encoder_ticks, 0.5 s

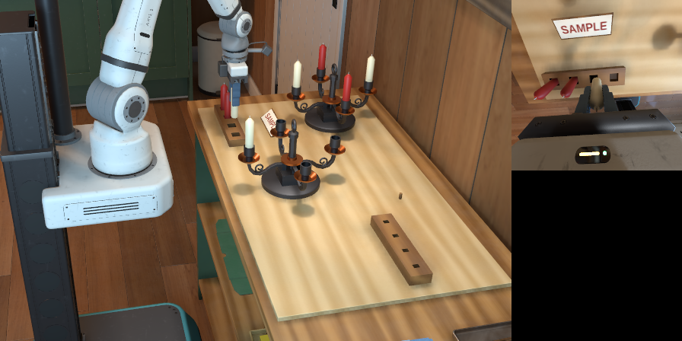R joints -36 19 126 1 35 36, 390 243 120, 0 0 -100, 0 -100 0, 20. Torso joints 489. Base. Camera -6 -1535 998, 22 83 -52, 97 -24 3
1636,2265,3480,2054,2446,2453,20,489,0,0,2048

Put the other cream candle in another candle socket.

1814,2201,3418,2051,2575,2278,16,489,0,0,2048
